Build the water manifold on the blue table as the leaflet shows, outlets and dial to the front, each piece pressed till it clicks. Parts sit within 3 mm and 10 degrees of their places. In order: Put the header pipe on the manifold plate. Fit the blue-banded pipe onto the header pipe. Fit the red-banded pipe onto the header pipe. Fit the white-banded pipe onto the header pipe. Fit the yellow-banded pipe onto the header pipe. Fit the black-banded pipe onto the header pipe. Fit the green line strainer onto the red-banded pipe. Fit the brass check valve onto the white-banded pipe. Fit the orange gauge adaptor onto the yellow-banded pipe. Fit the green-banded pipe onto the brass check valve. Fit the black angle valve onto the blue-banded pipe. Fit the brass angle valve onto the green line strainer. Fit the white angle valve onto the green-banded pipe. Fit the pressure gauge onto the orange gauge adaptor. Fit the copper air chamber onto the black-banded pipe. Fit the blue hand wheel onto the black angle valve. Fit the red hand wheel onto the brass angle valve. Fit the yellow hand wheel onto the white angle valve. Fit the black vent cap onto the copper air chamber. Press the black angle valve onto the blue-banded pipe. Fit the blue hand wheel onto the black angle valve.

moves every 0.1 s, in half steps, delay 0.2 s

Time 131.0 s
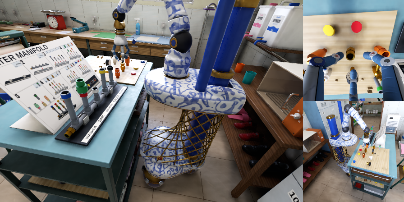C535 R456578486500600500433500426055t500464647i531518647m469518647e512462462

hold
hold
hold
R498512499t500505500i495497500m505497500
R496526499
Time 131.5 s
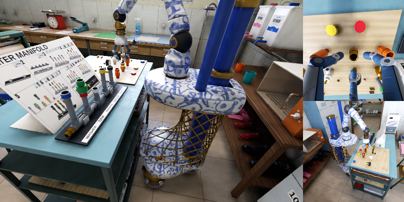C535 R456579487500600500433500426055t500464647i531518647m469518647e512462463

R496532499t500505500
R498530499t500505500i495497500m505497500
R500522500t500505500i495497500m505498500
R500514500t500505500i495497500m505497500
